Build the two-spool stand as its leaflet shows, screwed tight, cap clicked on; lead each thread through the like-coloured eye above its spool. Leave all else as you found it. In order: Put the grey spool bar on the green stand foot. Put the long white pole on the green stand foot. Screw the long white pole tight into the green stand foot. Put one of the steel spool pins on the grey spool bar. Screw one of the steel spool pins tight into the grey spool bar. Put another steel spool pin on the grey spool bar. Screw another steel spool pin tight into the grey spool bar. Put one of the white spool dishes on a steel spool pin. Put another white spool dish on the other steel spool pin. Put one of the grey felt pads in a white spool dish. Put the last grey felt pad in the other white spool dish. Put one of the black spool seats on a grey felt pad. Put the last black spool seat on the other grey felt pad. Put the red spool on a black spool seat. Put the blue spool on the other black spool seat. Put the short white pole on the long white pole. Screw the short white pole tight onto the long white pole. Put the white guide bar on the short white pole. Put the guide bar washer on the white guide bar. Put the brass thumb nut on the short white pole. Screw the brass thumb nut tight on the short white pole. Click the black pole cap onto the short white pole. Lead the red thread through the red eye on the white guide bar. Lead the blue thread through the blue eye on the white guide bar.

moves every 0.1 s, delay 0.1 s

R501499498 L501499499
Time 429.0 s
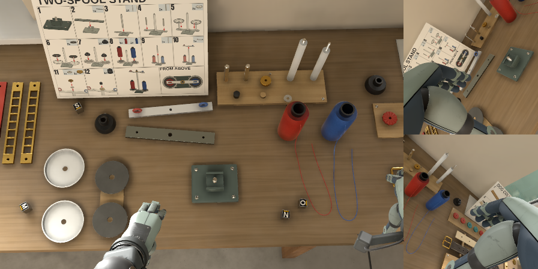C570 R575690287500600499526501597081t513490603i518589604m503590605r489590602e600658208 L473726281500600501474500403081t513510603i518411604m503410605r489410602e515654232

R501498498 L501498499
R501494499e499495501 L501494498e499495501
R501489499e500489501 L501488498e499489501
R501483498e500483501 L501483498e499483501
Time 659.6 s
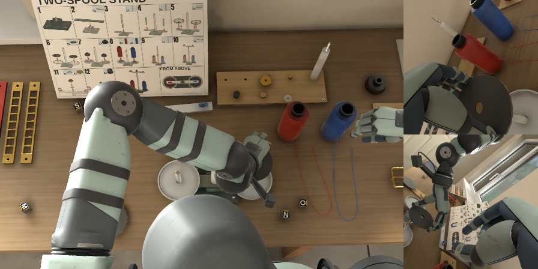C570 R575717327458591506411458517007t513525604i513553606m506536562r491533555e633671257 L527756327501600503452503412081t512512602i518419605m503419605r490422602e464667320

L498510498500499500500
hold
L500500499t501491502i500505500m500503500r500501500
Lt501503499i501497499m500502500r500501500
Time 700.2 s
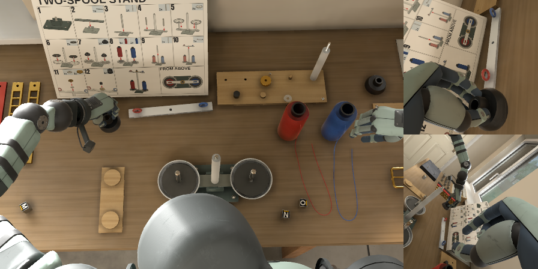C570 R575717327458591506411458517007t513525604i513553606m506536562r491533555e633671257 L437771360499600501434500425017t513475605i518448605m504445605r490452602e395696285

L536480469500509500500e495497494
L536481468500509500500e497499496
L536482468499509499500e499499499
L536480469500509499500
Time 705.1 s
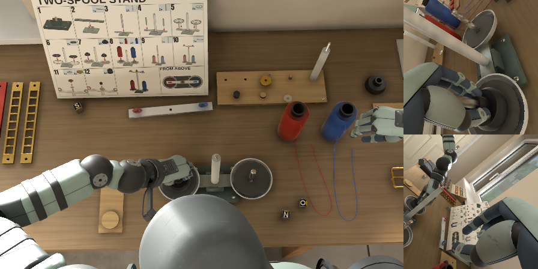C570 R575717327458591506411458517007t513525604i513553606m506536562r491533555e633671257 L481774323499600506411502455017t513475605i518447605m503445605r490452602e399705282

Lt499501500r500499500
Lm500499500r500498500
Lt500501500i500499500m500499500
Lt500503500i500497500m500497500r500496500
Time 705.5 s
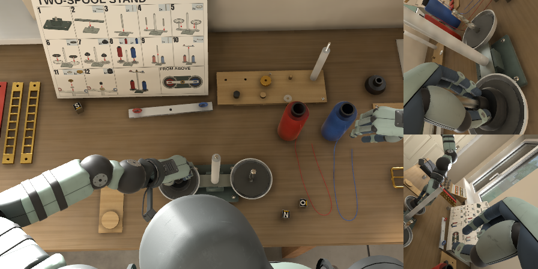C570 R575717327458591506411458517007t513525604i513553606m506536562r491533555e633671257 L481774323499600506411502455020t513477605i518446605m503443606r490451602e399705282

Lt500506500i500492500m500494500r500492500
Lt500509500i500490500m500491500r500486500
Lt500510500i499489500m500490500
Lm500494500r500490500
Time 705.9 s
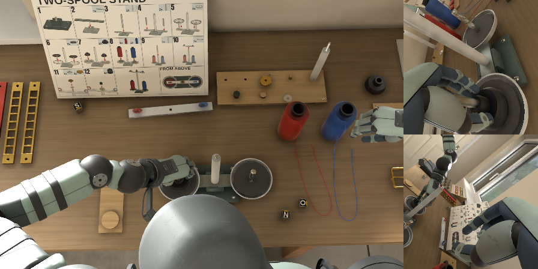C570 R575717327458591506411458517007t513525604i513553606m506536562r491533555e633671257 L481774323499600506411502455038t513485605i518436606m503434606r490438602e398705282

Lr500493500
hold
hold
hold
hold
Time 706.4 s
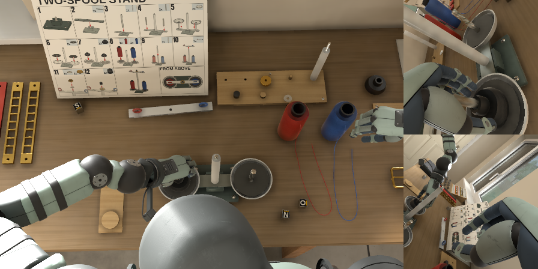C570 R575717327458591506411458517007t513525604i513553606m506536562r491533555e633671257 L481774323499600506411502455045t513489605i518432606m503432606r490431602e398705282

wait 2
Rt500498501i500503500m500500501
Rt499486502i499516500m499503510r500500505
Rt499465499i499538495m497523530r499507524
Rt499456491i501545489m497555532r498541541
Rt500460486i502539485m497567518r498565532
Rt500474485i505520490r499566511
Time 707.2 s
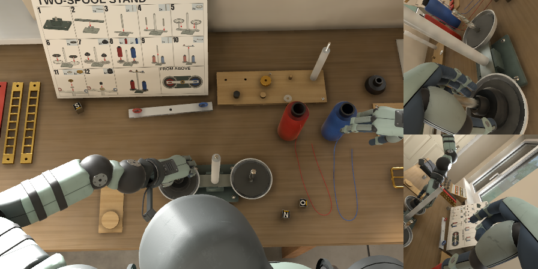C570 R575717327458591506411458517062t512496605i512586603m503556591r490540580e633671257 L481774323499600506411502455045t513489605i518432606m503432606r490431602e398705282

Rt501486490i505510493m501524494
Ri503505496m502511495r500516493
Rr500509494
R502500502500502499500t500499499 L499495499
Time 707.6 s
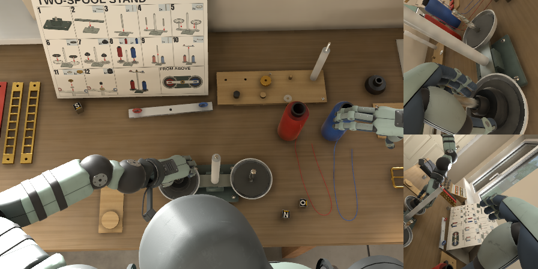C570 R575717327458591506411458517081t513469590i517609590m503608592r489605591e633671257 L481774323499600506411502455045t513489605i518432606m503432606r490431602e398705282

R506502509499505498500 L499486499
R513505517497509497500r500502499 L499475499
R519508526496513495500t500500499 L499466499e495487504
R523509531495516494500 L493460499501501498500
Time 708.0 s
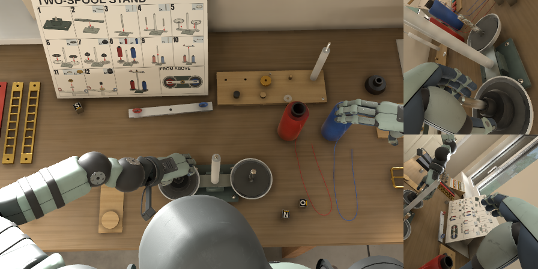C570 R579718332462592507412461527081t513469589i517610589m504610591r489611588e633669260 L481767323499600506411502455045t513489605i518432606m503432606r490431602e397701283

R524509534495517494500 L482458500501503496500
R524509534496518493500 L473459500501504494500
R524510534496518493500 L469460500501504492500
R525510534496518493500 L467460499502504492500
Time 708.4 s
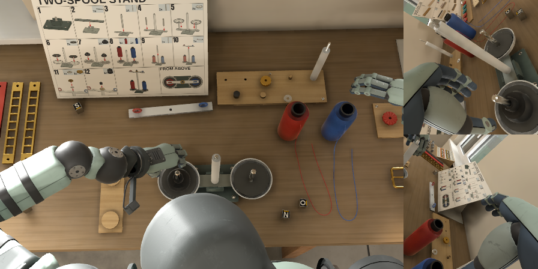C570 R589723345471595508417471548081t513469589i517610589m504610591r489611588e632665265 L475752323504600508410507458045t513489605i518432606m503432606r490431602e390692279

R525510535495518493500 L466460500502505492500
R525510535495518493500 L467460501502505492500
R525510535496518494500 L467460502501505492500
R525510536496518494500 L467460501501505492500
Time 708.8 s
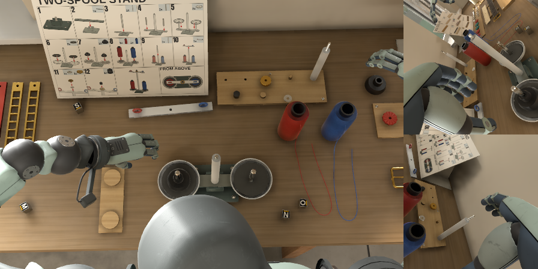C570 R600727360483598507430483570081t513469589i517610589m504610591r489611588e628661276 L461734323517598510409519464045t513489605i518432606m503432606r490431602e382679265

R525510536495518493500 L467460500501505492500
R524510534495517493500 L467460500502504492500
R523509533496516494500 L467460501502504492500
R520507527497514495500 L468461500501505492500
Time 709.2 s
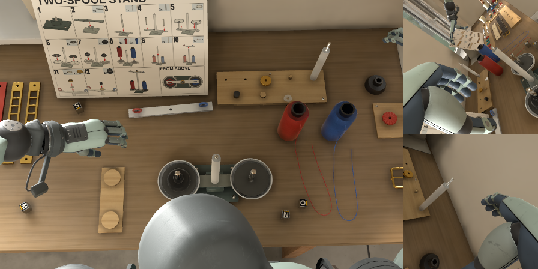C570 R611732376494600502449495586081t513469589i517610589m504610591r489611588e621659289 L448717324529595511409531471045t513489605i518432606m503432606r490431602e379670254

R514505519498510496500 L470463501501505493500
R508503510499506497500 L476470500501504494500
R504501504 L483478499501502496500
L490487499500501498500
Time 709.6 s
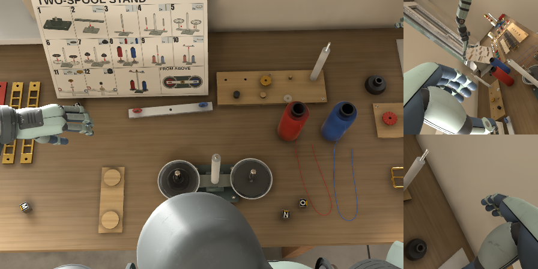C570 R618735385499600499463501593081t513469589i517610589m504610591r489611588e614661298 L436702325539591511411541477045t513489605i518432606m503432606r490431602e379668250

R500499498500500500500 L497494499500501499500
hold
hold
L500500499
